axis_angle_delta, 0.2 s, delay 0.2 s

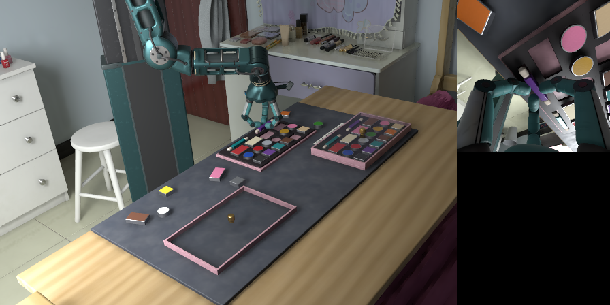R 84 327 24, 3 -5 -100, 90 -43 5, 14, tips 0 -15 134, 16 9 136, -11 7 135. Base. Camera 1492 -46 730, -87 16 -47, 23 97 -10

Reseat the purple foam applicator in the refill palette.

position: 0.0 0.0 -0.4; rotation: 0.93 0.30 0.19 0.1; gripper: 0.0; thumb: 0.0 0.1 -0.1; index: -0.7 -0.4 -0.4; middle: 0.3 -0.2 -0.3
base: 0.0 0.0 0.0
